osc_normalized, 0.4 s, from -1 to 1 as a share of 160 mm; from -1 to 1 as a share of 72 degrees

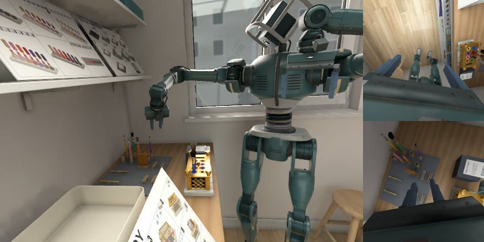R 388 -519 262, -29 -40 -87, -80 60 0, 33. L 402 112 432, 0 0 -100, 0 -100 0, 110. Base. Camera 1093 108 517, -81 -54 -24, -54 84 -6

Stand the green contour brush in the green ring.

[-0.135, -0.592, -0.033, -0.003, -0.001, 0.152, 0.35, 0.000, 0.000, 0.000, 0.000, 0.000, 0.000, -1.00, 0.000, 0.000, 0.000]
